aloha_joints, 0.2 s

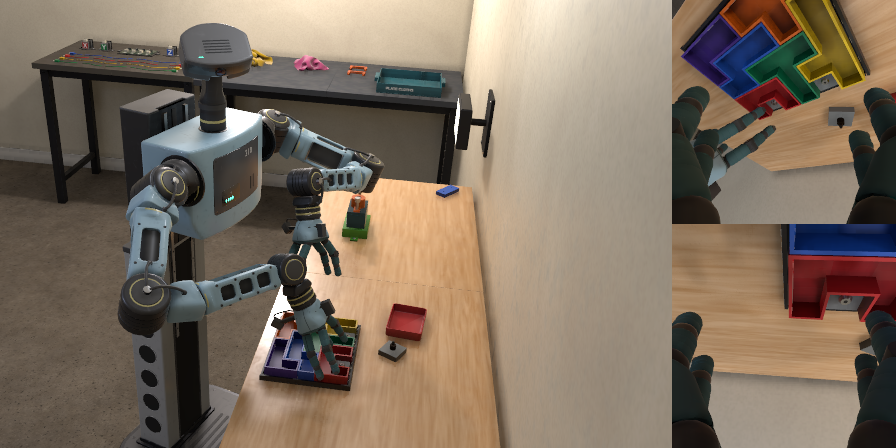R joints 42 57 -63 126 -143 75 137, 470 -184 88, 50 6 -87, -28 96 -9, 112, tips 19 -66 131, 19 66 131, -19 66 131, -19 -66 131. L joints 67 25 -77 131 56 -92 -11, 345 -28 173, 28 -27 -92, 35 92 -16, 110, tips 19 65 131, 19 -61 132, -19 -61 132, -19 62 132. Torso joints 674. Base. Camera 962 -1339 1034, -36 82 -45, 91 42 5
[1.163, 0.442, -1.351, 2.282, 0.977, -1.605, -0.192, 0.98, 0.019, 0.065, 0.131, 0.019, -0.061, 0.132, -0.019, -0.061, 0.132, -0.019, 0.062, 0.132, 0.731, 1.003, -1.096, 2.196, -2.501, 1.303, 2.397, 1.00, 0.019, -0.066, 0.131, 0.019, 0.066, 0.131, -0.019, 0.066, 0.131, -0.019, -0.066, 0.131, 0.674, 0.000, 0.000, 0.000]

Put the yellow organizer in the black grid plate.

[1.183, 0.426, -1.346, 2.287, 0.993, -1.611, -0.228, 1.00, 0.019, 0.066, 0.131, 0.019, -0.066, 0.131, -0.019, -0.066, 0.131, -0.019, 0.066, 0.131, 0.730, 1.005, -1.094, 2.196, -2.498, 1.299, 2.397, 1.00, 0.019, -0.066, 0.131, 0.019, 0.066, 0.131, -0.019, 0.066, 0.131, -0.019, -0.065, 0.131, 0.673, 0.000, 0.000, 0.000]
